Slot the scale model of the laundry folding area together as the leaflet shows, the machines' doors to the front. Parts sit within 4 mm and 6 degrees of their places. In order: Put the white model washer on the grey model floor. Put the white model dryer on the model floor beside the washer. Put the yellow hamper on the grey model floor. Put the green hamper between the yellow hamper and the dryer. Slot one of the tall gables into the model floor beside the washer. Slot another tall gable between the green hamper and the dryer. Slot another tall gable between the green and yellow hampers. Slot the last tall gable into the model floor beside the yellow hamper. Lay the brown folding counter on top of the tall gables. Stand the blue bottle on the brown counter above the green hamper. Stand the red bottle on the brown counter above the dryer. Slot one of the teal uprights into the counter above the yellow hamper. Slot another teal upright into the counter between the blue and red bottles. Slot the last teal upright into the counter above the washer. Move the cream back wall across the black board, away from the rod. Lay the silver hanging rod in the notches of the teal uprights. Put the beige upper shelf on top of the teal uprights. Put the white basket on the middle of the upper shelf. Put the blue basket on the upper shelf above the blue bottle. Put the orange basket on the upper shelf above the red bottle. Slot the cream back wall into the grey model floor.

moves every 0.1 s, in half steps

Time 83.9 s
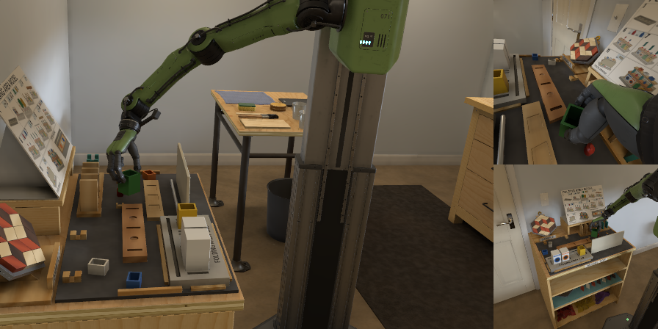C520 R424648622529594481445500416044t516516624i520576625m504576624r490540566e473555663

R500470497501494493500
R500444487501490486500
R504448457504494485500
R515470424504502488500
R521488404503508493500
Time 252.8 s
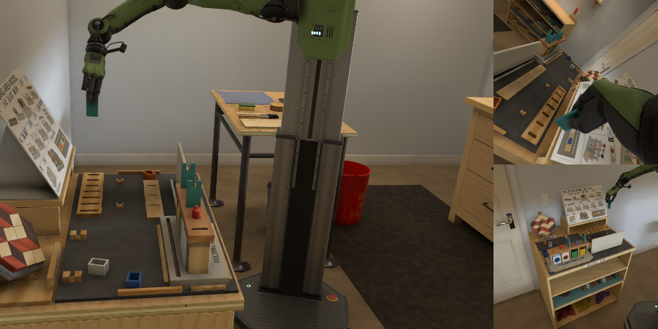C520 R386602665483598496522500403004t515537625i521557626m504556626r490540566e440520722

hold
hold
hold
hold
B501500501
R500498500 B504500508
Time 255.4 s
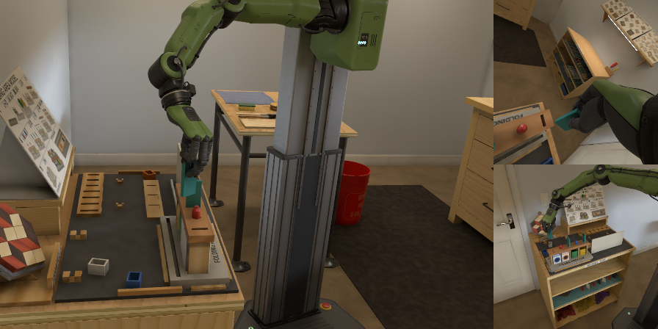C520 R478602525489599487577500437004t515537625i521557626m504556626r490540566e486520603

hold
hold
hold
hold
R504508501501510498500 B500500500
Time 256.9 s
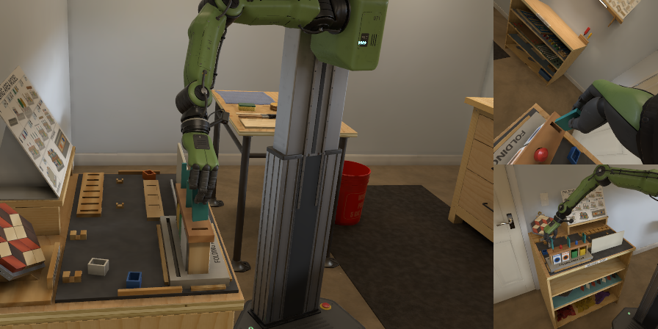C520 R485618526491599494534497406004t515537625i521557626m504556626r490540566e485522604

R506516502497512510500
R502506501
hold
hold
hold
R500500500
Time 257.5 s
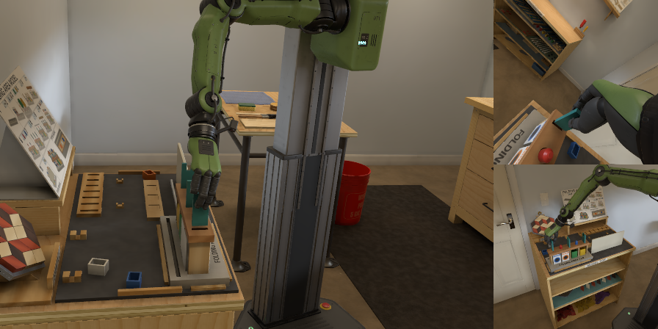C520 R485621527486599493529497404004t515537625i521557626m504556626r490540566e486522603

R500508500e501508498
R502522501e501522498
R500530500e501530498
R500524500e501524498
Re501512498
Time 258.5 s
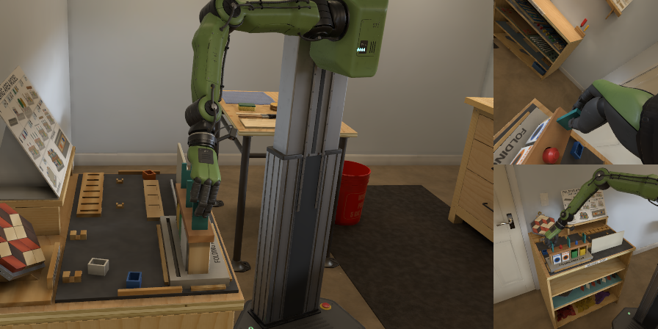C520 R486626526486599493529497404005t515537625i521557626m504556626r490540566e486527603

Rt499500500i500499500m500499500
Rt500499500i500501500m500501500
Rt500498500i499502500m500503500
Rt501497500i499504500m499504500
Rt500495500i500507500m500506500
Rt500494499i502507499m501506499
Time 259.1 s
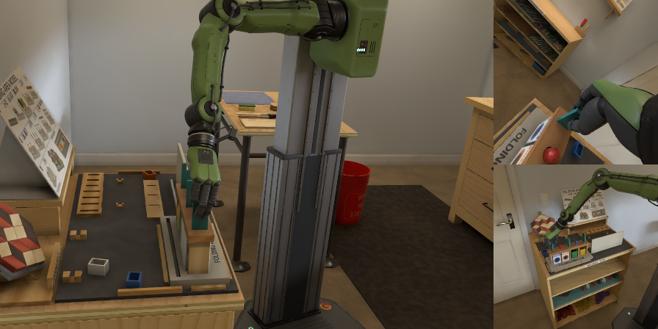C520 R485626527486599493529497404014t515532625i520562627m503561626r490540566e486527603

Ri502504499m502504499
Ri502501499m502502500
hold
Ri501500500m501500500
Ri501500500m501500500
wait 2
R500496500
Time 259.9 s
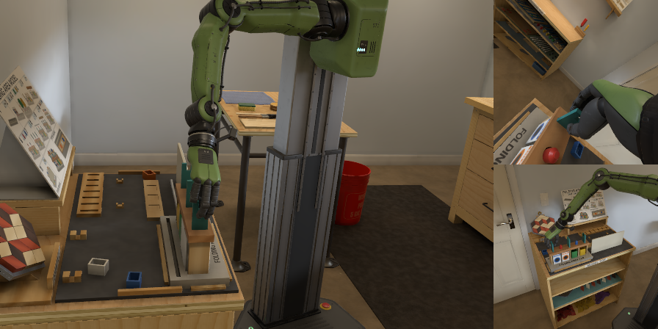C520 R485626527486599493529497404022t515528624i524565625m506565625r490540566e486527603

R500484500e501484498
R502466501e500468500
R502452501e500454500
R502448504e500452500
R500454503e500454500
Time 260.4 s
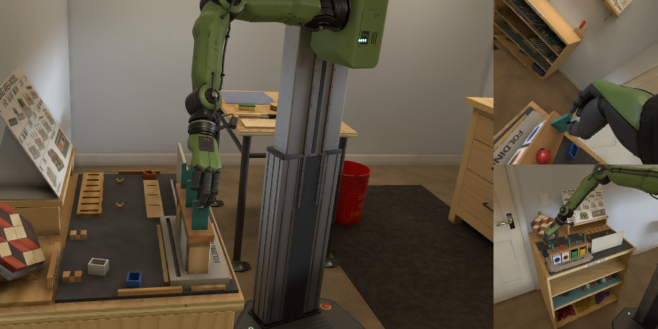C520 R486617526486599493529497404022t515528624i524565625m506565625r490540566e486518603

R500468503e500466500
hold
hold
hold
hold
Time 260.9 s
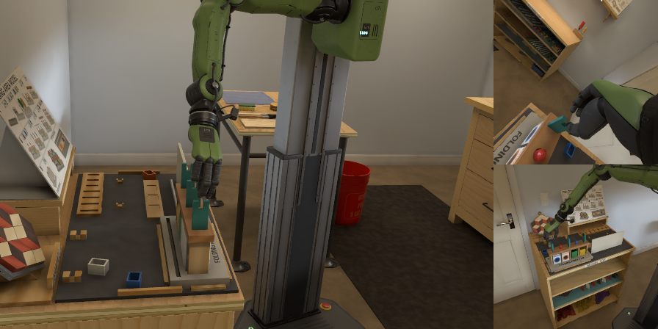C520 R485614527486599493529497404022t515528624i524565625m506565625r490540566e486514603

hold
B502500501
B510500504
R501500498 B523500510
B537501517
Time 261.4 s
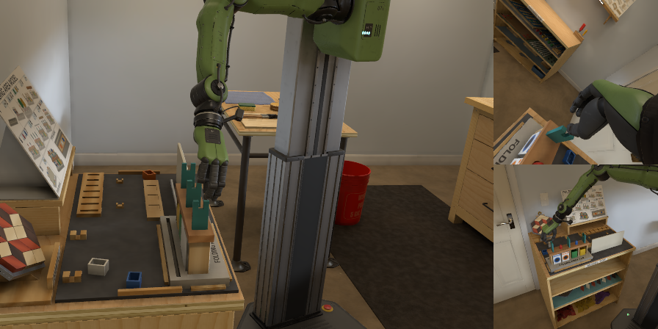C520 R489613523486599492530497405022t515528624i524565625m506565625r490540566e489514599

B550501522
R512504489 B559501526
R508502493 B564501527
B564502530
B560502528
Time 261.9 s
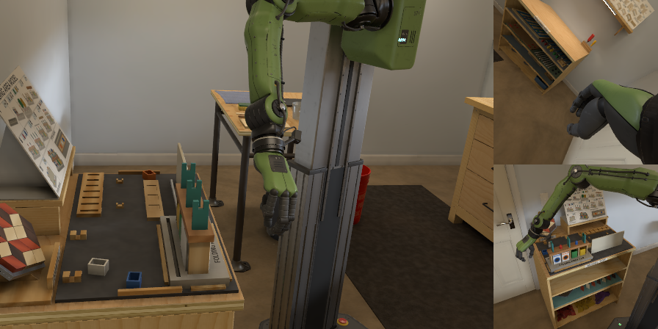C520 R527614486487599491540498408022t515528624i524565625m506565625r490540566e515514566

B553501524
B543501517
R493498505 B530500513
B515500507
R494496508 B504500499
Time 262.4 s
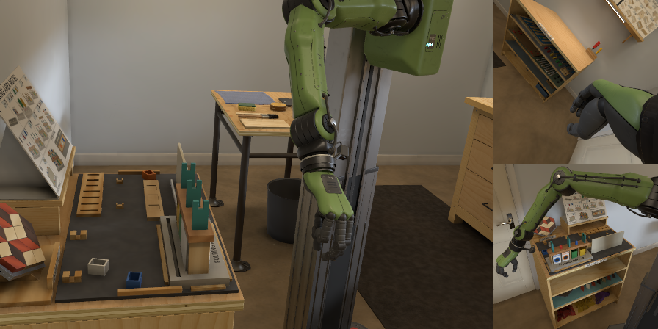C520 R546614470487599491544498410022t515528624i524565625m506565625r490540566e533514546

B501500493
B502500485
B505500478
R502504494 B507500471
R500502497 B509500464
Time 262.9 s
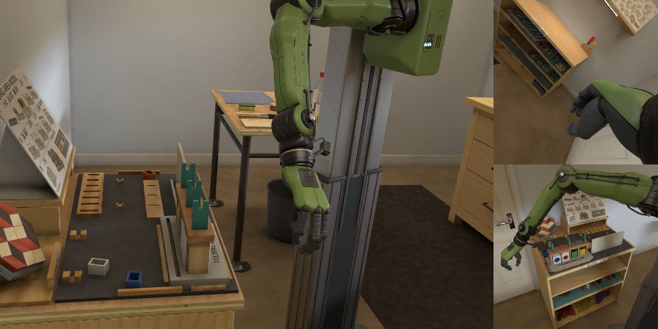C520 R534614473487599492538497407022t515528624i524565625m506565625r490540566e528514550

B510500457
R496498505 B512500450
B513499444
R500500500500502500500 B515499439
B516499434
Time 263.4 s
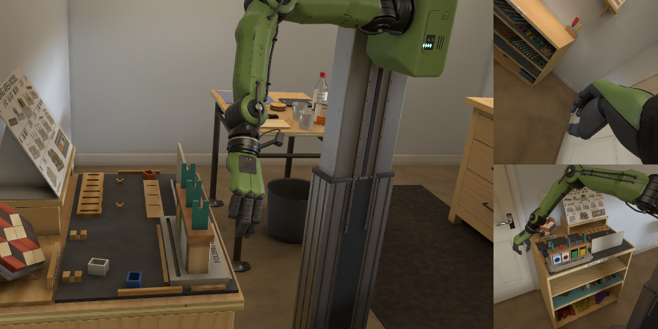C520 R505613486485599494519497402022t515528624i524565625m506565625r490540566e514514561

B517499430
R499500502 B518499425
B519499421
B520498417
B520498414
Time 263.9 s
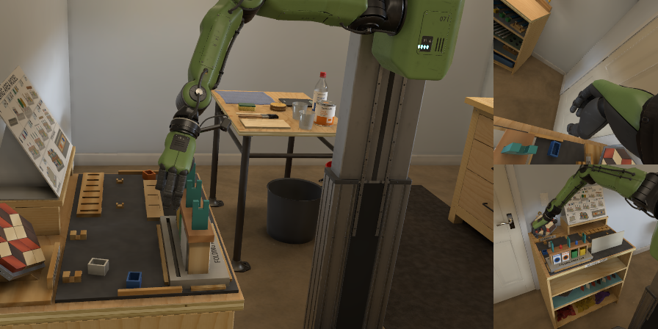C520 R468614513484599499491497400022t515528624i524565625m506565625r490540566e498514581

R500500500 B521498412
B522498412
B522498410
B522498410
B521498409
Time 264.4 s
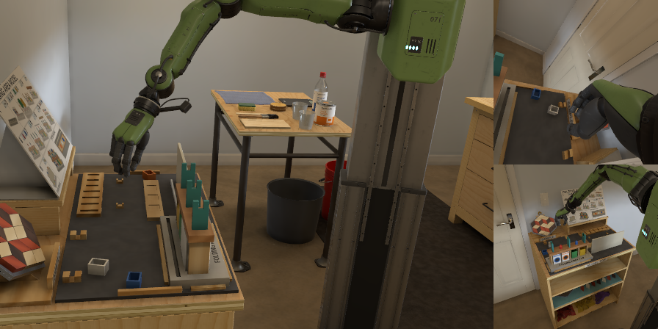C520 R437614554485599504460497408022t515528624i524565625m506565625r490540566e487515610

B521498411
B521498412
B521498414
B521498416
B520498420
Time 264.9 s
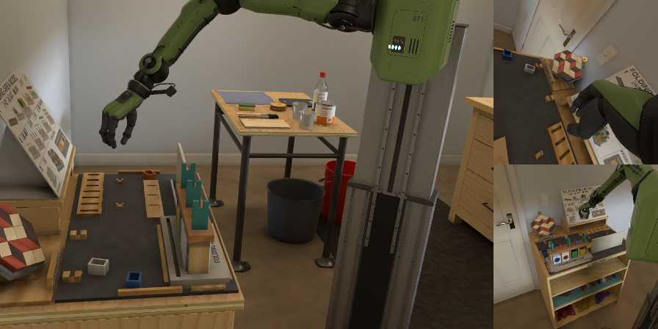C520 R421614603487599508434497425022t515528624i524565625m506565625r490540566e486515641

B519498424
B517498427
R501498498 B516498431
B515499436
B514499442
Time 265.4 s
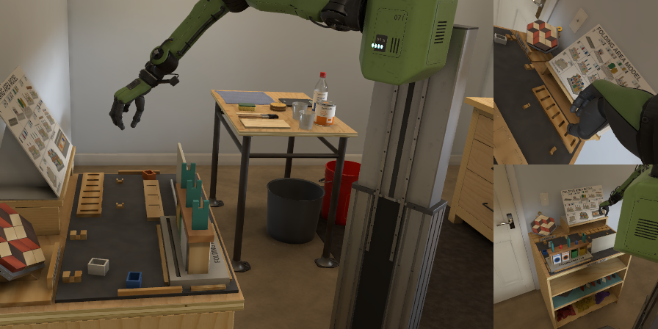C520 R419614644489599511418497443022t515528624i524565625m506565625r490540566e491514665

B513499447
B512499453
R501500498 B510499459
B508499466
B506499472
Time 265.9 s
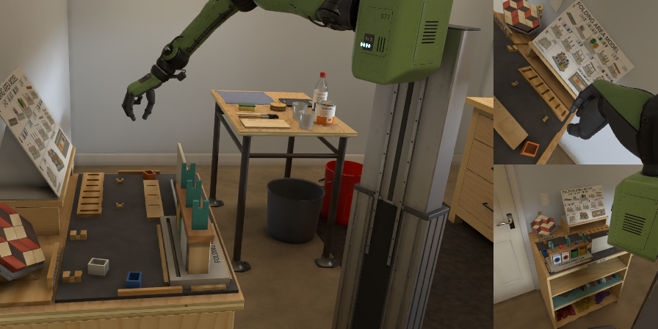C520 R423614668491599513410497457022t515528624i524565625m506565625r490540566e498514679

R501498498 B505499479
R500498497 B503499486
R499498494
hold
hold
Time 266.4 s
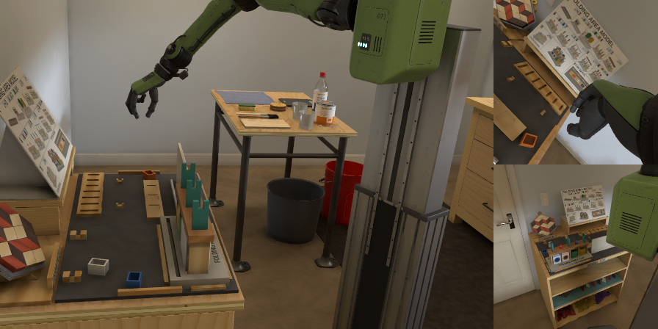C520 R424613672491599513409497459022t515528624i524565625m506565625r490540566e500514682

hold
R515508478493502497500t500497500i500503500m500503500 B500500500
R529516454485506490500t500489500i500511500m500512500
R543522434478508485500t500485500i500515500m500516500
R550522428477508484500i500512500m500512500
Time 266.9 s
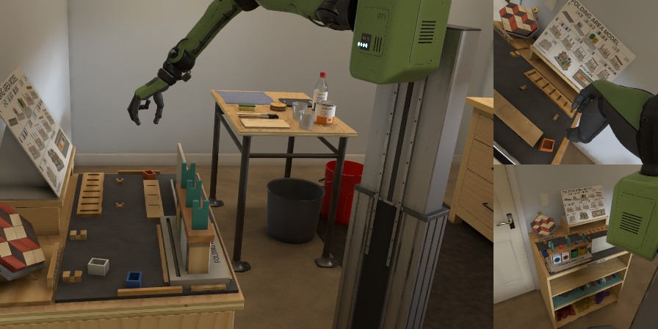C520 R430617662499600502407500463047t515516624i524578625m506578625r490540566e500514682

R559524427477508481500
R564524430478508480500
R569524433478508480500
R573522435478508480500
R576520440481510479500
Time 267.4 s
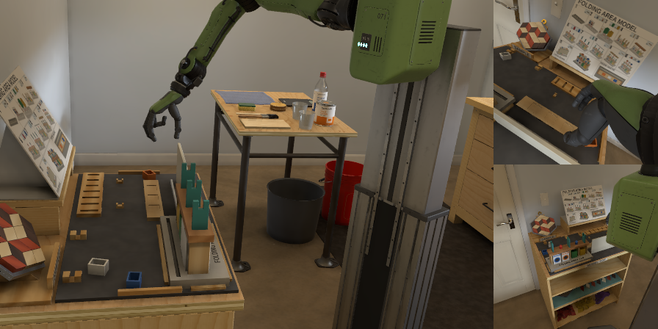C520 R448623644516597483405510470054t515512624i524581625m506581625r490540566e500515682

R575518448483510479500
R560512461487508484500
R537506476493504489500
R516502490497502495500
hold
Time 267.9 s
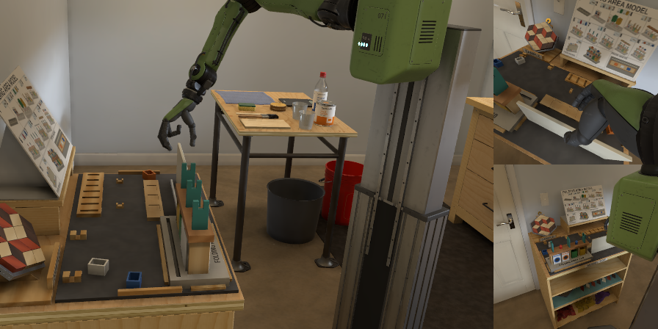C520 R460625637524594474405517474054t515512624i524581625m506581625r490540566e501515683

hold
hold
R500504500
R500518500e500520500
R498536499e500536500
R498550499e500546500
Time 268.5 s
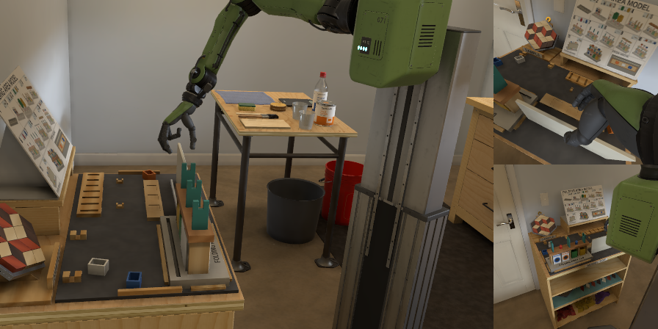C520 R460629637524594474405517473054t515512624i524581625m506581625r490540566e501519683

R498556499e500548500
R498554499e500548500
R498544499e500546500
R500528497e500532500
hold
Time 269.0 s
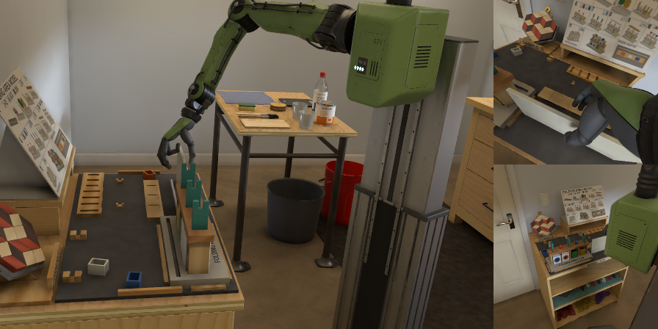C520 R459640637524594474405517473054t515512624i524581625m506581625r490540566e501531683

hold
R500498500
hold
hold
Ri497489500m497489500
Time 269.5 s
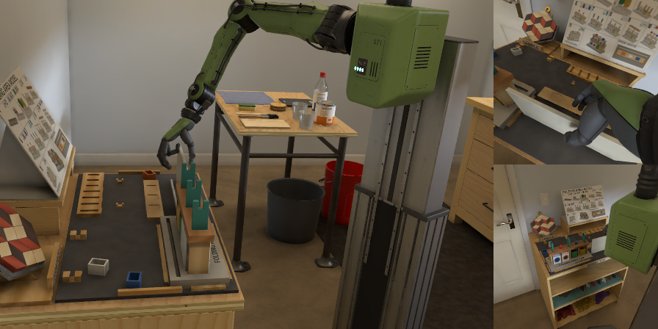C520 R459640637524594474405517473053t515512624i524581625m506581625r490540566e501531683

Ri499490501
Ri499485498m498486497
Ri500485497m500485496
Ri499485496m501486496
Ri499488497m501488496
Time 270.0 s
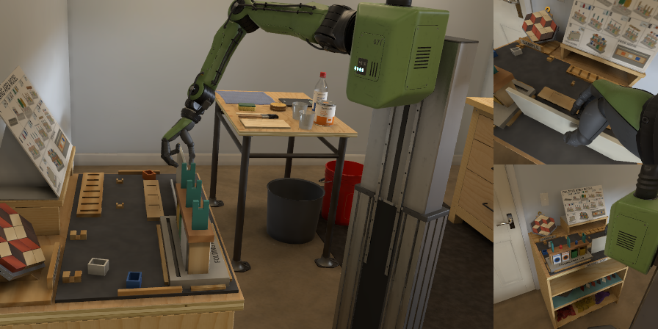C520 R459640637524594474405517473029t515513624i522557622m504557621r490540566e501531683

Ri499488496m501488495
Ri499489496m500489495
Ri499492497
hold
hold
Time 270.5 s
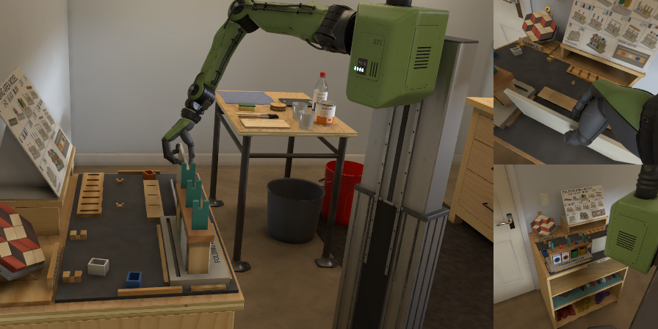C520 R459640637524594474405517473017t515513624i520544618m504545616r490540566e501531683

hold
Rt502515500
Rt502517500
hold
Rt501510500
Rt501513499i500498499m501499500
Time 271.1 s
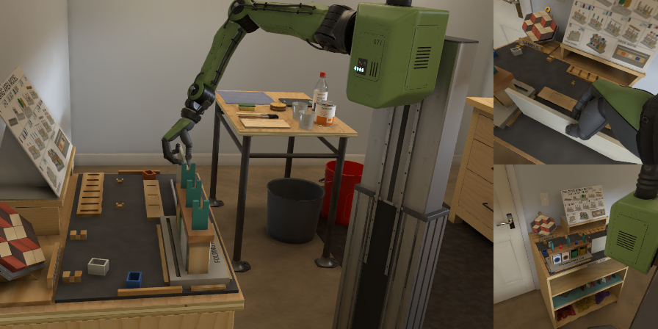C520 R459640637524594474405517473005t516525625i520545618m504545616r490540566e501531683

Rt502517497i500496498m501498500
Rt502519496i500494497m501497500
Rt501519496i499492496m500495499
Ri498491495m499493497
Ri497489494m498492495
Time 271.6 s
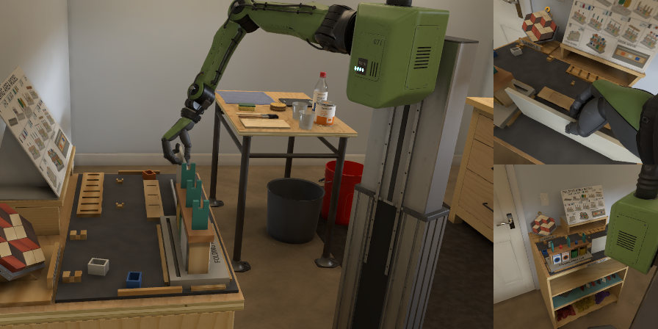C520 R459640637524594474405517473003t517526626i524544619m506545618r490540566e501531683

hold
hold
hold
R503494500e503494503
R501482498e503484503
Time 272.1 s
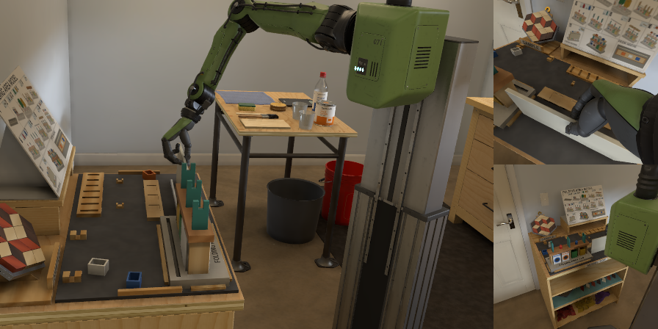C520 R459640637524594474405517473003t516526626i520543619m506545618r490540566e501530683

R500476500e502478501
hold
R503492500
R501498498
hold
